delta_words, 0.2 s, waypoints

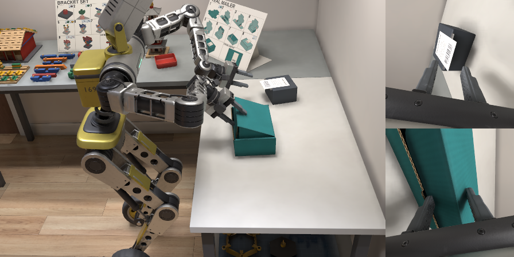R 100 909 1345, 70 72 -2, 72 -70 -2, 55. L 166 906 1622, 90 41 13, -40 91 -9, 40. Base. Camera 1017, -5 58 82, 100 8 0

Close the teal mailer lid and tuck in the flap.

R left 9 down 6 tipleft 18 open 16 L right 21 down 6 away 9 tipaway 2 cw 1 B500500500
